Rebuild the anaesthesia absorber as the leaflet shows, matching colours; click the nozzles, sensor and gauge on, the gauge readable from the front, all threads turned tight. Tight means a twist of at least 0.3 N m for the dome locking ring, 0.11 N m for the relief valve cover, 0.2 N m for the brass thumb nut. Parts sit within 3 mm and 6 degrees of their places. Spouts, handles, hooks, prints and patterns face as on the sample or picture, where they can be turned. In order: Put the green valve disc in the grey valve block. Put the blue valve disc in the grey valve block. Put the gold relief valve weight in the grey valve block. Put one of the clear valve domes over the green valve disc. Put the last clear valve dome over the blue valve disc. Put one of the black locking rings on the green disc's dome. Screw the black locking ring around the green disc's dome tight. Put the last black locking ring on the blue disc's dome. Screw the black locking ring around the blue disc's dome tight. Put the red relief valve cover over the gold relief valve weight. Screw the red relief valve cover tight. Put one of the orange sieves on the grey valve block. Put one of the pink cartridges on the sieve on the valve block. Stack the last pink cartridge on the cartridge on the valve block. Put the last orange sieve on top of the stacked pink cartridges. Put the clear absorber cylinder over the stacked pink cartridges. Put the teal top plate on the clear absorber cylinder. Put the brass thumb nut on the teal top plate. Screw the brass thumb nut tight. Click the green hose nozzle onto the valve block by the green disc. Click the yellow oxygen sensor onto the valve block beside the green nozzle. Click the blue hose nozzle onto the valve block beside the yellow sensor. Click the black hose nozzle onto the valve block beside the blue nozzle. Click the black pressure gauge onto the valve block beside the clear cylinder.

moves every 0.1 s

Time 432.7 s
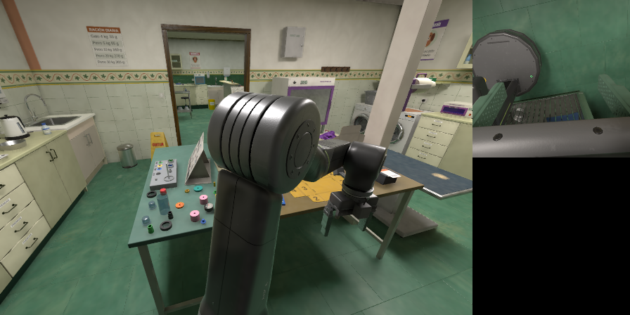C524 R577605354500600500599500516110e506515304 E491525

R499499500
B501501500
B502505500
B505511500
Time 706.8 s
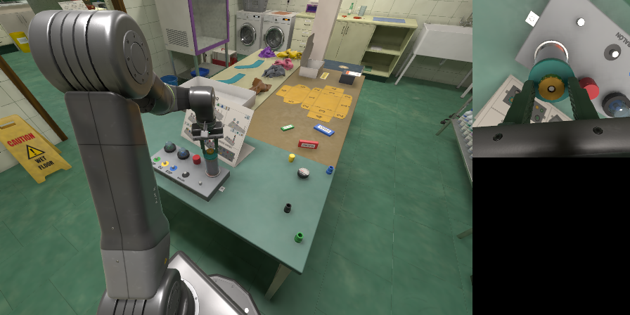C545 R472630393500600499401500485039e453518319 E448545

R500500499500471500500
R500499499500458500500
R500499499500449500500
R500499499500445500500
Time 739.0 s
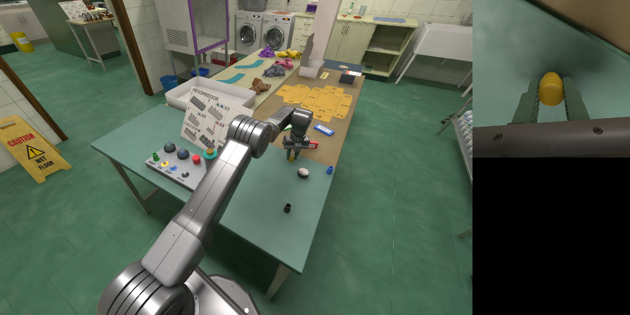C545 R567667419500600500600500501026e506578354 E448545

R482471498
R471466497
R462465496500499500500
R456466496500498501500
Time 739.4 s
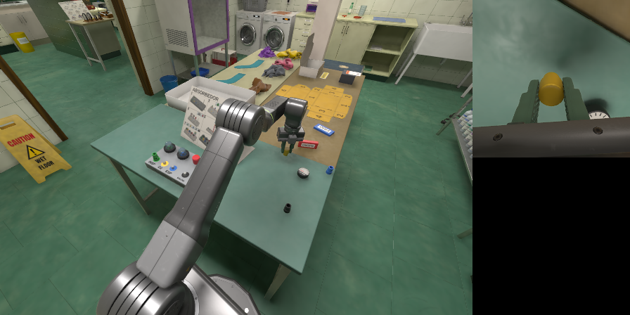C545 R558655418501600500600499501026e499563351 E448545

R454466496
R454467495500499500500
R453469495500499500500
R452471495500498500500
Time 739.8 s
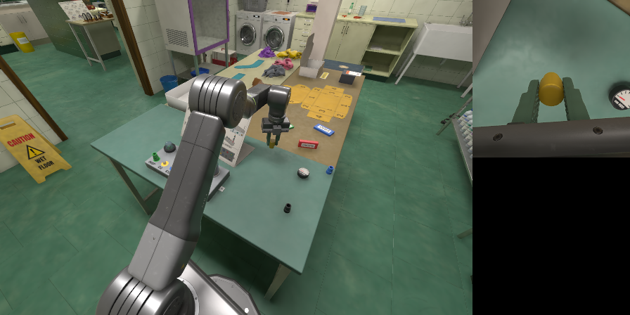C545 R537639416501600500600499503026e486546345 E448545

R450476495
R447481494
R446485494499499501500
R445489495500498501500
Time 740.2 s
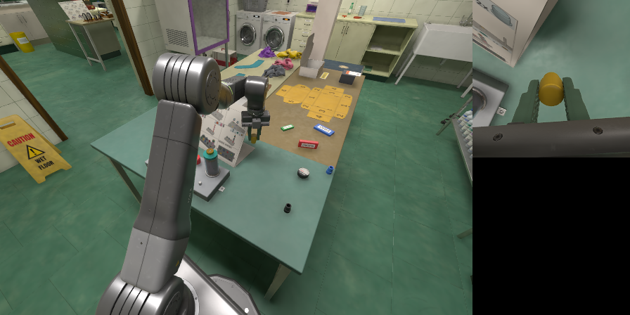C545 R515631414500600500600500505026e474535339 E448545

R445496495
R444502494500499500500
R445505494500498500500
R445505494
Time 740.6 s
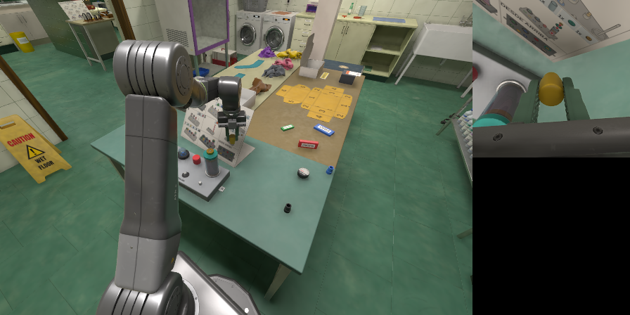C545 R491631412501600500600499508026e462529335 E448545

R445505494500499501500
R445506494500499501500
R445506494500498500500
R445506494
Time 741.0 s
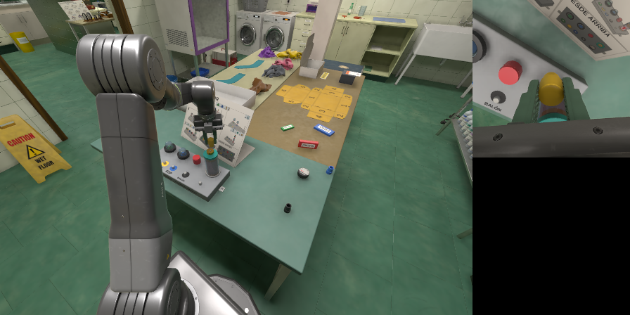C545 R467634410500600500600500510026e451527332 E448545

R445506494500499500500
R445506494500499501500
R445505494500498501500
R445506494
